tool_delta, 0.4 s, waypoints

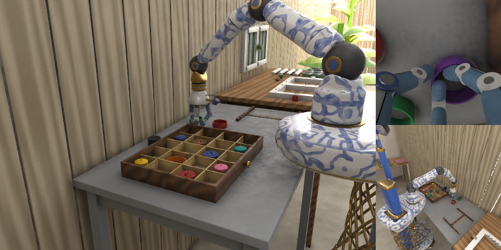R 40 429 1274, 0 100 1, -96 0 -28, 12, tips 0 -14 147, 12 8 146, -11 7 147. Base. Camera 458, -1 32 95, 100 2 0

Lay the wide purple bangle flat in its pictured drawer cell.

R499499501500500500491t500498500i494495500m508494500 B500500500
